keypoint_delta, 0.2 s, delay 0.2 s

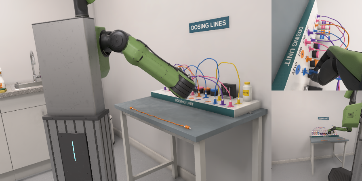R 340 300 1389, 80 60 9, -6 -7 100, 2, tips 18 35 124, 16 58 125, 7 45 63, -10 43 56. Base. Camera 1220, -2 19 98, 100 9 0

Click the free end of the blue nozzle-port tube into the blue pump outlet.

R515545509510482521506485512t500510497i502489496m500500500r500499501 B500500500
